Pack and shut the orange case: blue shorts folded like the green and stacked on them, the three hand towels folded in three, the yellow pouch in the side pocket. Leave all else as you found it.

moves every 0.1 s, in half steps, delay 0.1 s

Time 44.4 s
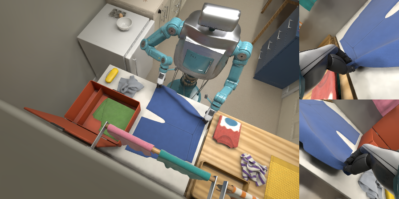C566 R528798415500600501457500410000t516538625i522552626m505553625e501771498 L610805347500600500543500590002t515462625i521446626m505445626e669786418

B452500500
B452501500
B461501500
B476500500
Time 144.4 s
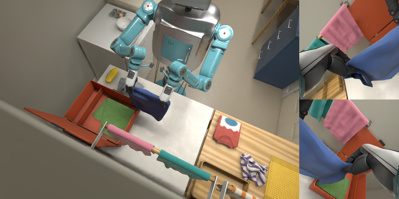C566 R474720366497600492458491410003t512536625i522552626m506556627e449715442 L518720345497600492543508590002t515466625i522449626m502449626e580725381

B501483500
hold
B500500500
B501499500
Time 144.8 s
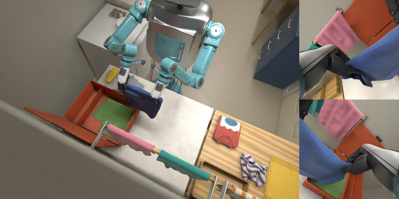C566 R468720368496600492458491410003t512536625i522552626m506556627e445715443 L513720347497600492543508590002t515466625i522449626m502449626e576725383

B501497500
R493500502 B500496500
B500494500
B500493500
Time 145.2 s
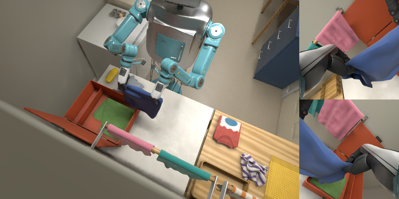C566 R467720368496600492458491410003t512536625i522552626m506556627e443715444 L512720348497600492543508590002t515466625i522449626m502449626e574725383

B500493500
B501493500
B501492500
B501491500
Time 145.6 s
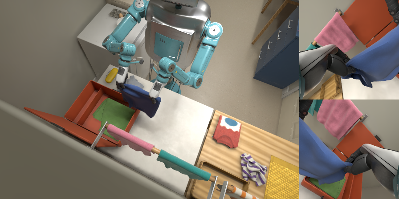C566 R465720370496600492458491410003t512536625i522552626m506556627e440715445 L509720349497600492543508590002t515466625i522449626m502449626e571725384

B500490500
B500490500
B501490500
B501490500
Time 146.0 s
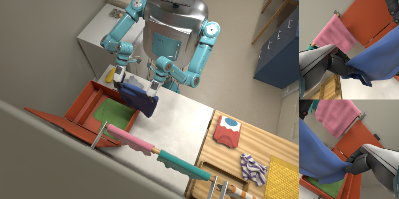C566 R461720371496600492458491410003t512536625i522552626m506556627e436715446 L505720351497600492543508590002t515466625i522449626m502449626e567725386

B501489501
B501489501
B501489500
B500490499
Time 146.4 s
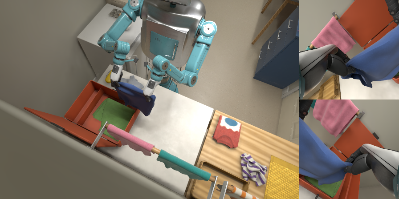C566 R457720373496600492458491410003t512536625i522552626m506556627e432715448 L501720352497600492543508590002t515466625i522449626m502449626e563725388

B500490500
B501490500
B501491500
B500491500
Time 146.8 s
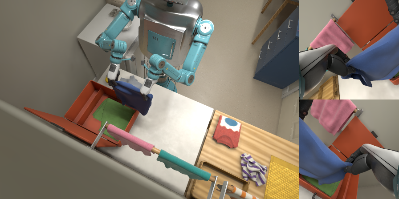C566 R452720375496600492458491410003t512536625i522552626m506556627e428715450 L497720354497600492543508590002t515466625i522449626m502449626e559725389

B500492500
B501492500
B501493500
B500494500
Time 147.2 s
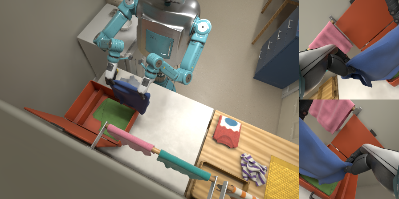C566 R449720376496600492458491410003t512536625i522552626m506556627e425715451 L494720355497600492543508590002t515466625i522449626m502449626e556725391

B500495500
B500496500
B500497500
hold
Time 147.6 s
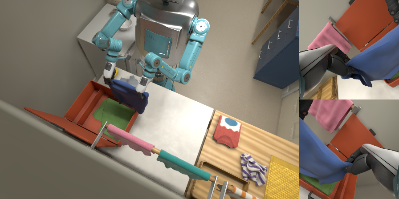C566 R447720377496600492458491410003t512536625i522552626m506556627e423715452 L492720356497600492543508590002t515466625i522449626m502449626e554725391

B500499500
hold
hold
B501499500
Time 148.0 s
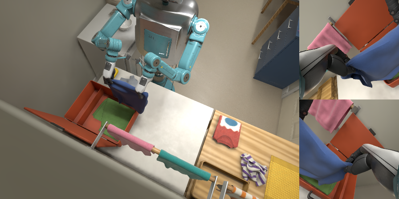C566 R447720377496600492458491410003t512536625i522552626m506556627e423715452 L491720356497600492543508590002t515466625i522449626m502449626e554725392

hold
B500498500
hold
B500498500
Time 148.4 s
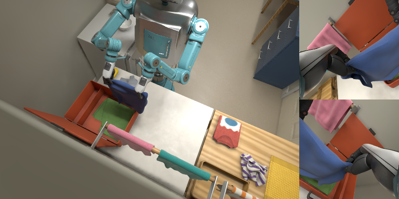C566 R446720377496600492458491410003t512536625i522552626m506556627e422715452 L491720356497600492543508590002t515466625i522449626m502449626e553725392

B500497500
B500497500
B500497500
B501497500
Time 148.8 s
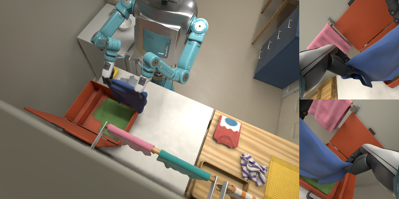C566 R445720377496600492458491410003t512536625i522552626m506556627e421715453 L490720357497600492543508590002t515466625i522449626m502449626e552725392

B501496500
B500496500
B500496500
B500495500
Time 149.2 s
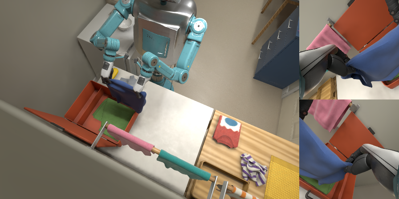C566 R444720378496600492458491410003t512536625i522552626m506556627e419715453 L488720357497600492543508590002t515466625i522449626m502449626e551725393

B500495500
B500495500
B501495500
R503498500 L503500500500500500500 B500504500
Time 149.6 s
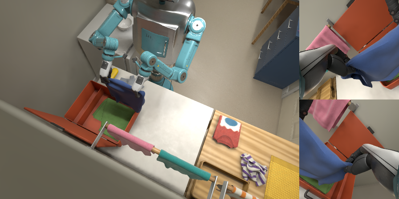C566 R442720379496600492458491410003t512536625i522552626m506556627e418715454 L487720358497600492543508590002t515466625i522449626m502449626e550725393

B499510501
B499510500
R504500498
hold
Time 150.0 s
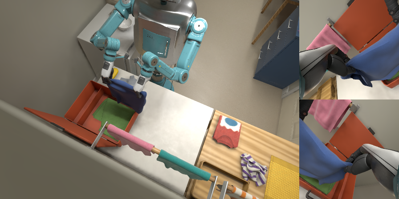C566 R446720377496600492458491410003t512536625i522552626m506556627e421714452 L490720357497600493543508590002t515466625i522449626m502449626e552725392

hold
hold
hold
hold
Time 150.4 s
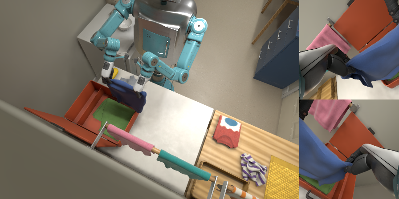C566 R445720377496600492458491410003t512536625i522552626m506556627e421715452 L489720357497600492543508590002t515466625i522449626m502449626e552725392

hold
hold
hold
hold
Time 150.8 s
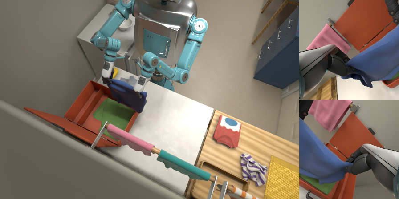C566 R445720377496600492458491410003t512536625i522552626m506556627e421715452 L489720357497600492543508590002t515466625i522449626m502449626e552725392

L500500500
hold
hold
hold
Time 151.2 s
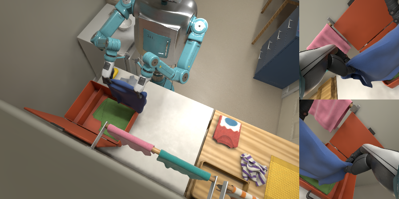C566 R445720377496600492458491410003t512536625i522552626m506556627e421715452 L489720357497600492543508590002t515466625i522449626m502449626e552725392

hold
B500502500
B500504500
B500506500
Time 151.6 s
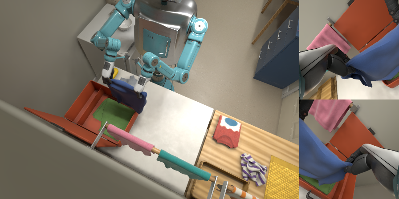C566 R446720377496600492458491410003t512536625i522552626m506556627e422715452 L490720357497600492543508590002t515466625i522449626m502449626e553725392

B500505500
L500500500 B500498500
hold
hold
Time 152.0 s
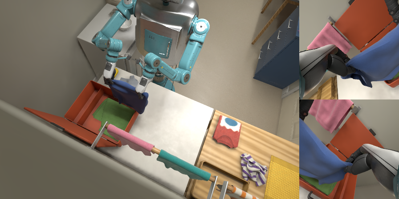C566 R447720377496600492458491410003t512536625i522552626m506556627e422715452 L491720356497600492543508590002t515466625i522449626m502449626e553725392

hold
hold
hold
hold
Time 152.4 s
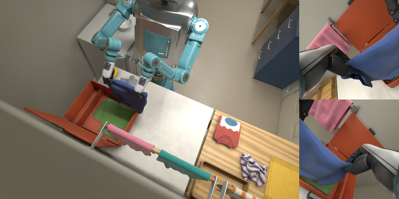C566 R447720377496600492458491410003t512536625i522552626m506556627e422715452 L491720356497600492543508590002t515466625i522449626m502449626e553725392

hold
hold
hold
hold
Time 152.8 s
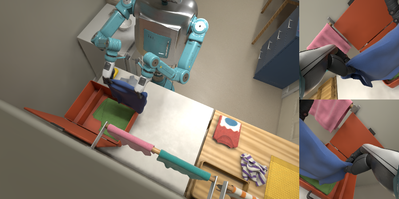C566 R446720377496600492458491410003t512536625i522552626m506556627e422715452 L490720356497600492543508590002t515466625i522449626m502449626e553725392

hold
hold
hold
hold
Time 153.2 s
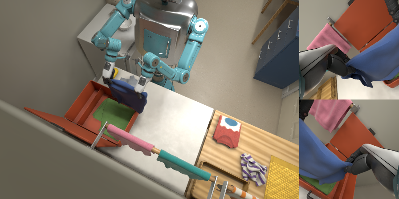C566 R446720377496600492458491410003t512536625i522552626m506556627e422715452 L490720356497600492543508590002t515466625i522449626m502449626e553725392

hold
hold
hold
hold
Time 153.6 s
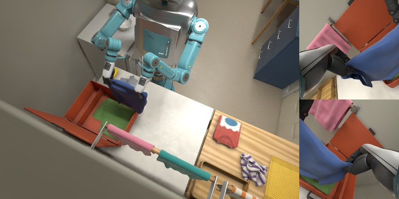C566 R446720377496600492458491410003t512536625i522552626m506556627e422715452 L490720356497600492543508590002t514466625i522449626m502449626e553725392

hold
hold
hold
hold
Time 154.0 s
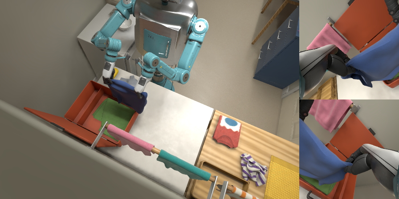C566 R446720377496600492458491410003t512536625i522552626m506556627e422715452 L490720356497600492543508590002t514466625i522449626m502449626e553725392

hold
B501501496
B505505483
B510510466
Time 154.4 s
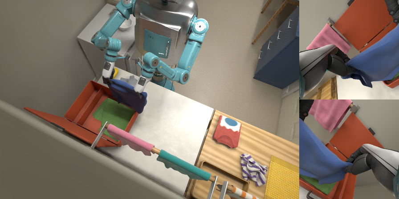C566 R445720378496600492456491411003t512536625i522552626m506556627e422715453 L488720356497600492545508589002t514467625i522449626m502449626e552725390

B512512457
B511511461
B507507476
hold
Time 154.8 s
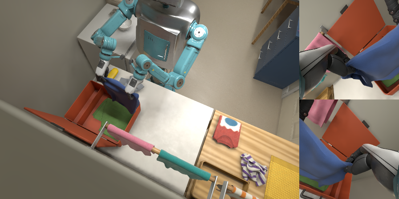C566 R435720381495600492447491416003t511536625i522551626m506556627e421715459 L476721355496600493554508584002t514466625i522449626m502449626e543725382

hold
hold
hold
hold
